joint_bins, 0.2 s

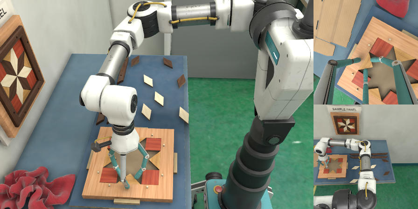R joints 87 8 -96 86 -93 74 -10, 457 174 40, 0 16 -99, -3 -99 -16, 37, tips 0 -25 199, 21 12 199, -22 12 199. Torso joints 340. Base. Camera 336 621 799, 4 -72 -70, -100 -4 -2

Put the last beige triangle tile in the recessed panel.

128 128 128 129 128 128 128 53 128 128 128 128 129 128 128 128 128 128 128 128 128
